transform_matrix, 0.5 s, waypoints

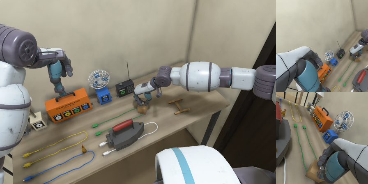R 691 228 74, 0 0 -100, 41 91 0, 11, tips 21 39 153, 34 69 155, 9 71 155. L 468 507 495, 0 0 -100, -100 0 0, 77, tips 22 -10 153, 30 -107 155, 6 -107 154. Camera -22 262 927, 69 -1 -73, -8 -100 -6
right matrix: -0.914 0.407 0.005 0.691 0.407 0.914 0.001 0.228 -0.004 0.003 -1.000 0.074; gripper: 0.011; thumb: 0.021 0.039 0.153; index: 0.034 0.069 0.155; middle: 0.009 0.071 0.155
left matrix: -0.002 -1.000 -0.002 0.468 -1.000 0.002 0.001 0.507 -0.001 0.002 -1.000 0.495; gripper: 0.077; thumb: 0.022 -0.010 0.153; index: 0.030 -0.107 0.155; middle: 0.006 -0.107 0.154

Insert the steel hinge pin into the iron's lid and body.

right matrix: -0.914 0.407 0.005 0.692 0.407 0.914 0.000 0.227 -0.005 0.002 -1.000 0.074; gripper: 0.000; thumb: 0.022 0.049 0.151; index: 0.033 0.065 0.153; middle: 0.009 0.066 0.152
left matrix: -0.002 -1.000 0.000 0.467 -1.000 0.002 -0.001 0.507 0.001 0.000 -1.000 0.496; gripper: 0.061; thumb: 0.022 -0.017 0.153; index: 0.029 -0.097 0.155; middle: 0.006 -0.097 0.154
